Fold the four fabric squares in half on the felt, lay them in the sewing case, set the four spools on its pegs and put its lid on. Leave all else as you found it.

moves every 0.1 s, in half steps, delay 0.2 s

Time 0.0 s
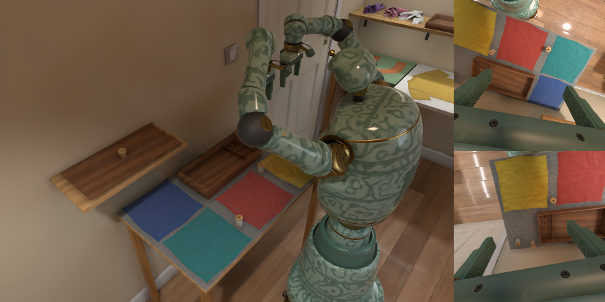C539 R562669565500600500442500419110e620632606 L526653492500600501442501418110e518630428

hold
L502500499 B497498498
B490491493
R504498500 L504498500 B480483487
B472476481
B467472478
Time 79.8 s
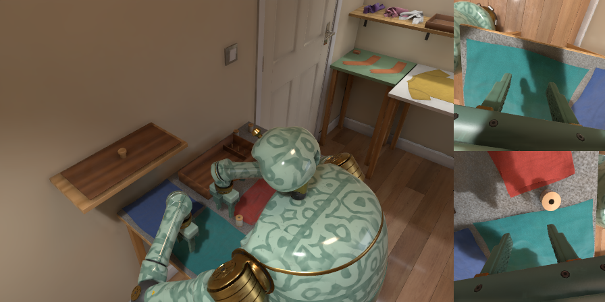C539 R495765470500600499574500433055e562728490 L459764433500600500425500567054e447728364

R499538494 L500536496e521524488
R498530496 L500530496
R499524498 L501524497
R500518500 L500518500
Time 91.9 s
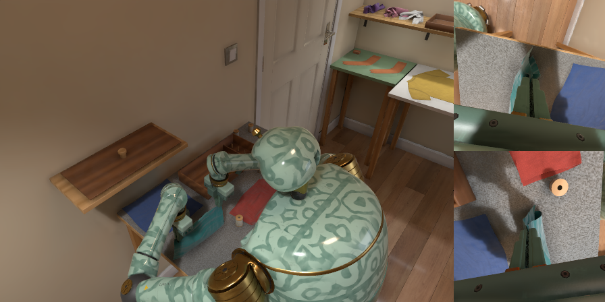C539 R490753471494600505574508433002e557719495 L454752434494600505426492566002e440719364

R524532478508500510500 L524530478508500510500
R526530477508500510500 L528528476508500510500
R526528477509500509500 L528526476508500510500
R526528477508500507500 L526526477508500507500
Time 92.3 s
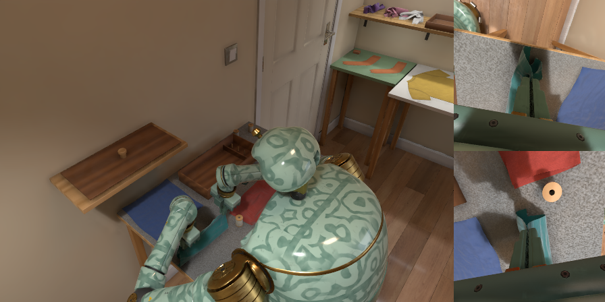C539 R495760467487599511573517434002e563726493 L459759430487599511426483566002e444726358

R525526475507500508500 L524526478508500507500
R524524478508500510500e530530479 L524524478508500510500
R523522480509500509500e530528479 L525522479508500510500
R523522480508500507500 L522520478507500508500
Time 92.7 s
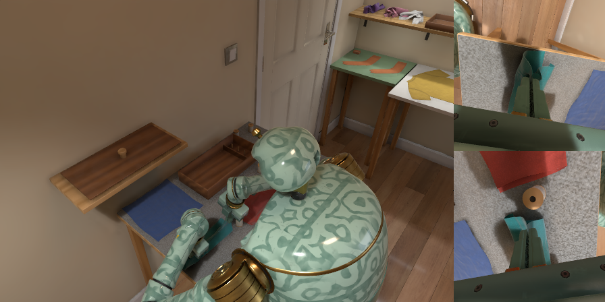C539 R500766462481597517572526435002e570732489 L464765425481597517428474564002e447731351

R521522479508500507500 L521520479507500508500
R521522479508500510500 L523520480507500508500
R521520479508500510500 L523518480509500509500e523520471
R522518478507500508500 L521516479509500509500
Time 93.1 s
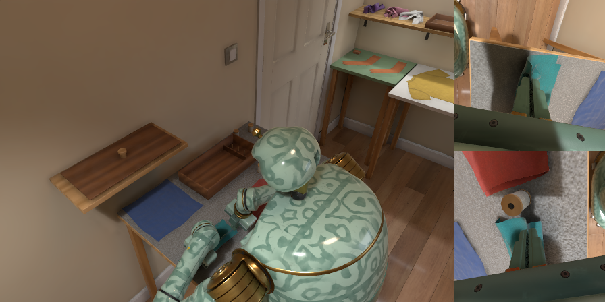C539 R504770458475594522570534437002e576736486 L469769421475594522430467563002e451735346

R522516481508500507500 L521516479507500508500
R522516481508500507500 L522516481507500508500
R520514482507500508500 L520514482507500508500
R514508488 L512508489505500504500
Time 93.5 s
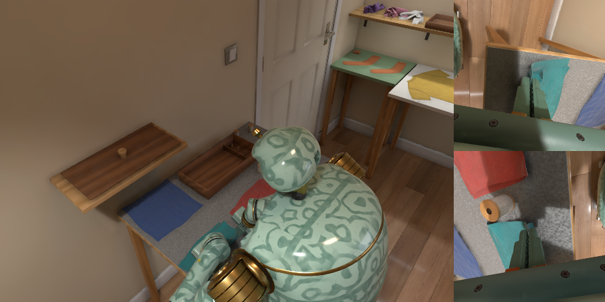C539 R509774453469591528567541439002e581739483 L473773417469591527432459561002e455738340

R504502495501498502500 L504502495
hold
hold
R500500500500500500510 L500498500500500500506
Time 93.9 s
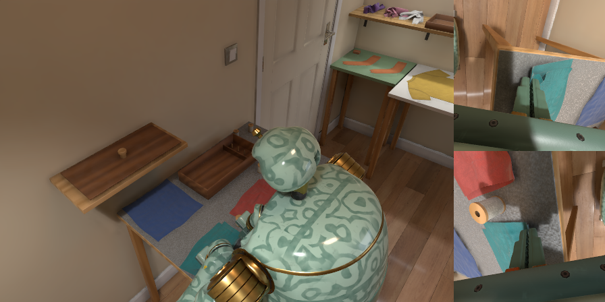C539 R511775452467590529567544440002e583740482 L475774415468590529433456560002e456739338

R500500500500502500507
R502498499 L502498499
hold
R502498499501498502507 L502500499500500500508
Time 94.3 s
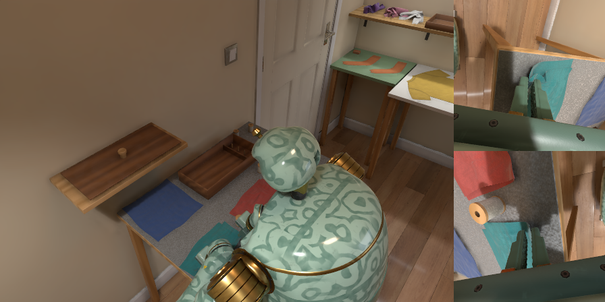C539 R511775452467590529566544439008e583740482 L475774415468590529433456560007e456739339

L502500499
R502498499500500500508 L502498499500500500507
R503496496 L503496496
R504494495500500500509 L504494495500500500509
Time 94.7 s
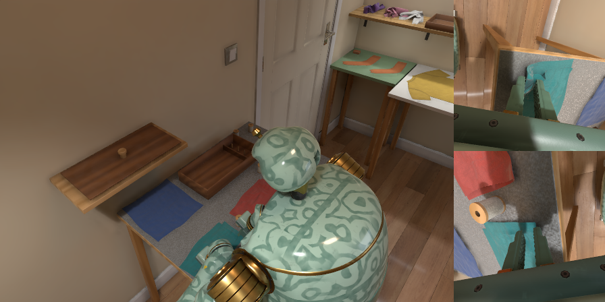C539 R511775452467590529567544440022e583740482 L475774415468590529433456560022e456739338

R506486494499500498500 L504486495497500499500
R506478494497500495509 L506476494496500497509
R507466492493500492500 L508466493494500494500
R509458491493500492500 L508460493493500492500
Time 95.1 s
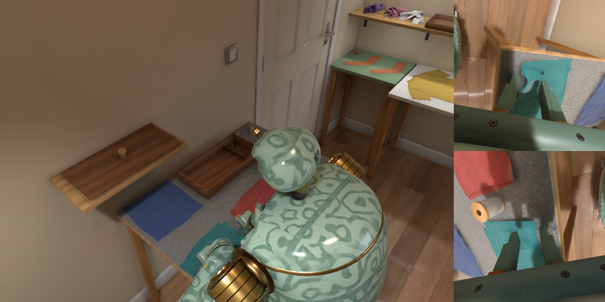C539 R512772451468591528567542439040e582741481 L476771414469591528432458561040e457740339

R506470494495500496500 L504472495
L502488499
hold
hold
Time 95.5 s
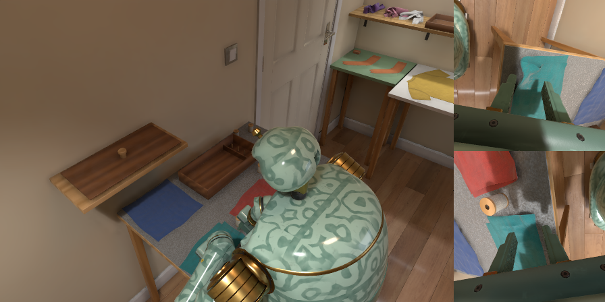C539 R513766450471593525569538438040e581742479 L477766413472593525431462562040e458740341

R482494517494500494504 L485496518493500492504
R464490534488500486508 L467492536488500486508
R453490542487500484500e453470531 L457492547485500485500
R453492542488500486504 L457494547486500487512
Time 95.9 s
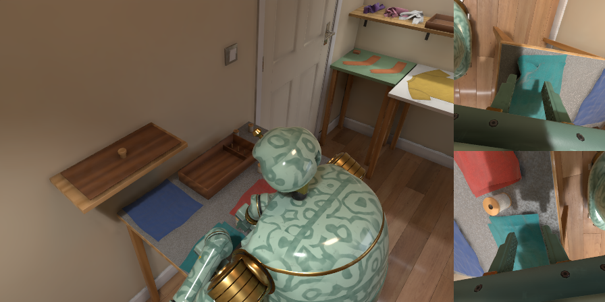C539 R509766453476595521570532436048e577740481 L474765417476595521429468563040e455739345

R454492541487502489500 L456496545489500488500
R454496541487500489500 L455498543491500487500
R452500545490500490500 L453502544491500487500e495490537
R450502546490500490500e460490497 L452504545490500490500e501492543
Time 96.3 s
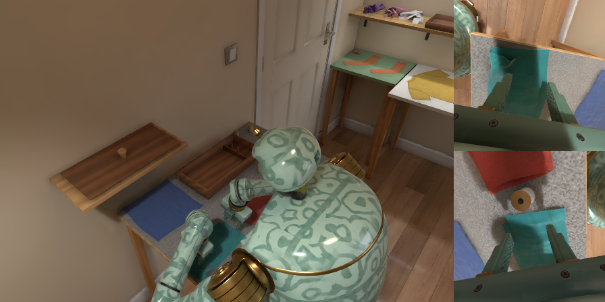C539 R500765461485598513572520434052e570735485 L466764425485598513427480565052e452735353

R450506546490500490500e458492491 L450508546490500490500
R449510549491500491500e456490490 L448512547491500491500
R449514549493500492500e455490488 L448514547492500490500
R448514547493500492500e451488486 L448516547493500492500
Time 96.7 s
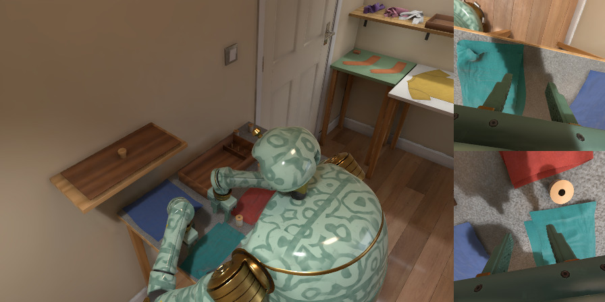C539 R488767472495600504574507433052e558732485 L453766437495600504425494566052e451732365

R448514547495500496500 L448516547495500496500
R450514546498500496500 L450516546497500499500
R449514549500500500500 L448514547500500500500
R447514552 L445516549
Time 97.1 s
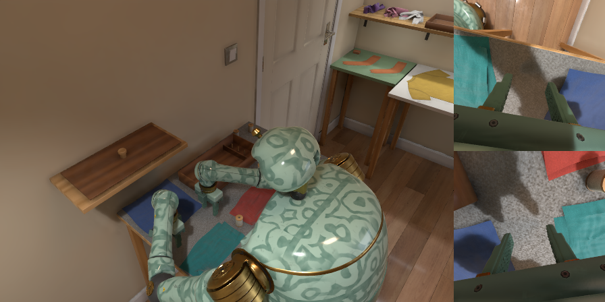C539 R477770482500600499574499433052e548728482 L442769447500600500425501566052e453728376

R447514552 L445516549
R449514549 L448516547
R459514541 L458516539
R471514530 L469516526
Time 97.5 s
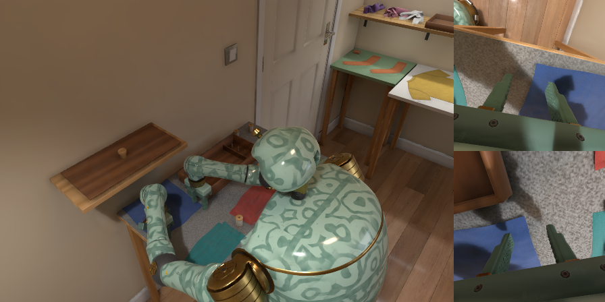C539 R465774492500600498574499433052e536720479 L431773457501600500425501567052e455720389

R485514518 L483514514
R493514508 L491514505
R499514503 L496514502
R500512500503500501500 L498512501
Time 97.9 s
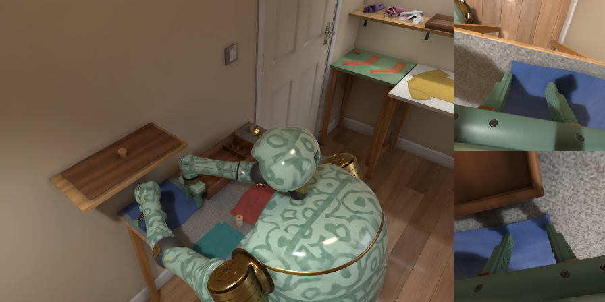C539 R461777496500600499574499433052e530715477 L426776461500600500425500567052e456714395

L500506500
R500502500
hold
hold
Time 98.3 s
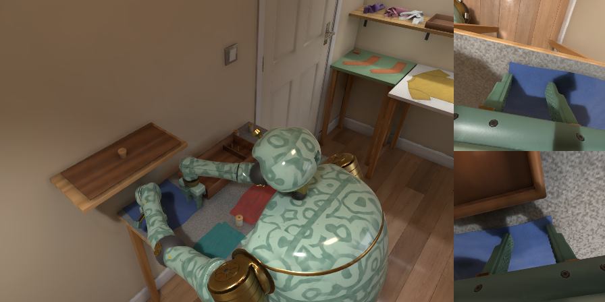C539 R461779496500600500574500433052e530715477 L426777461500600501425499567051e457714395

R500500500
R501502497 L504504498
R503502496 L504504495
R506500494 L508504493
R511500491 L512504489
R514500488 L515504485
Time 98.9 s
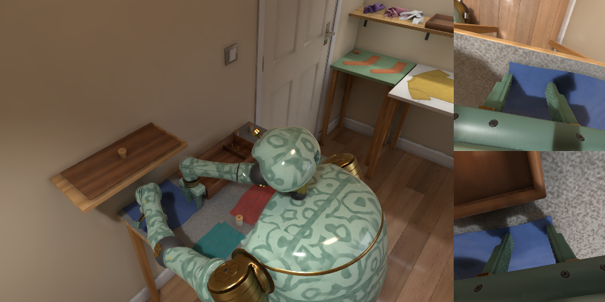C539 R461779496500600500574500433052e531716477 L426777461499600501425499567052e457716394

R515500485 L518504483
R518500483 L519504480
R522502481 L524504478
R524502478 L527502474
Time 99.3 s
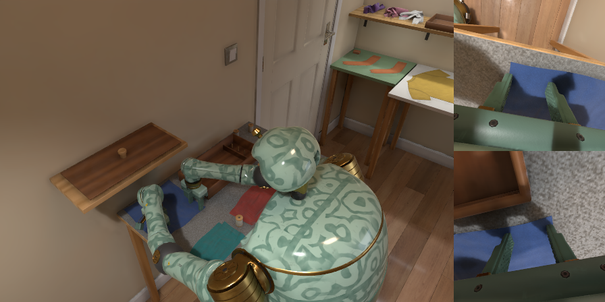C539 R464779494499600500574500433052e535721478 L429777458499600501425499567052e456720390

R527502474 L530502472
R530502472 L529502470
R533502468 L534502467
R536502466 L537502464
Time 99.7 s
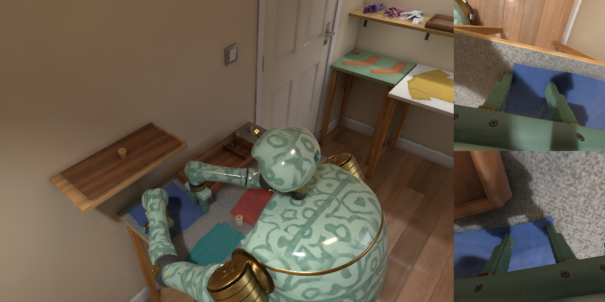C539 R469779489499600500574501433052e542726479 L434777454499600501425499567052e456726383

R539502463 L539502463
R540504464 L537502464
R526502477 L527502474
R510502490
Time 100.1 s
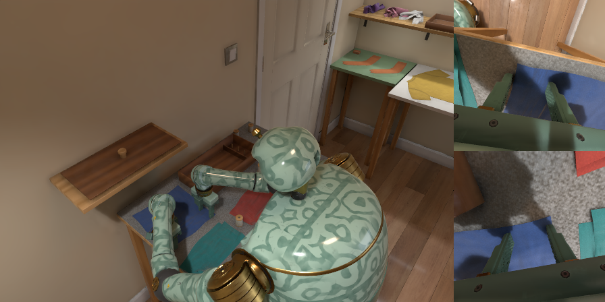C539 R477779482499600500574501433052e550732479 L442777447499600501425499567052e456732374

hold
hold
R498490501 L500490500
R496478505 L496480505
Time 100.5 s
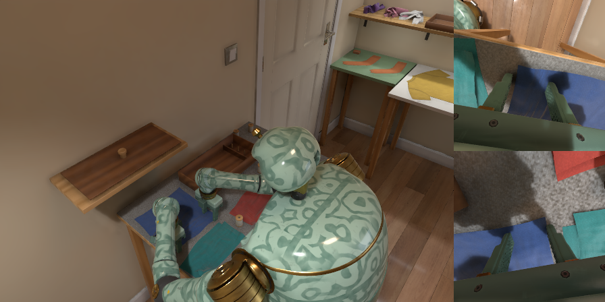C539 R479779480499600500574501433052e551733479 L444777445500600501425499567052e456733373

R488478511 L488482511
R480488518 L480492518
R466496530 L466496530
R454496541 L454498541
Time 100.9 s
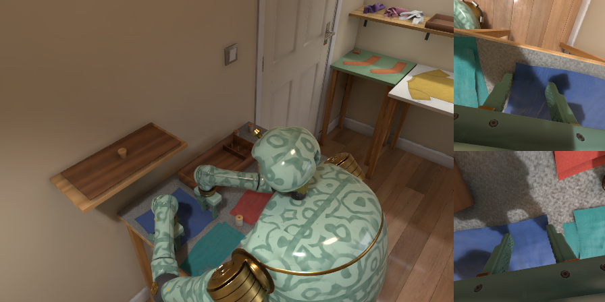C539 R477775482499600500574501433052e548730480 L442775446500600500425500567052e455730376

R445498553 L444498552
R440496556 L441498555
R461496537 L461498537
R487496514 L484498513
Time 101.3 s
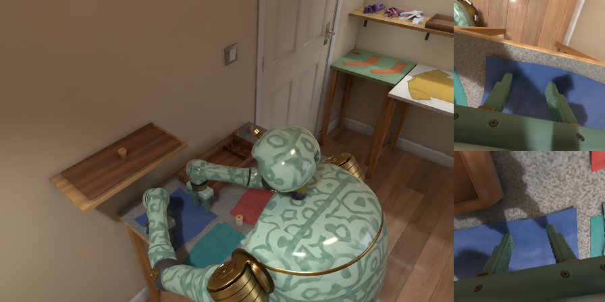C539 R467775491500600499574499433052e536720479 L432774456501600500425501567052e455720389

R499498503 L498498501
hold
R500500500
R500500500 L500500500
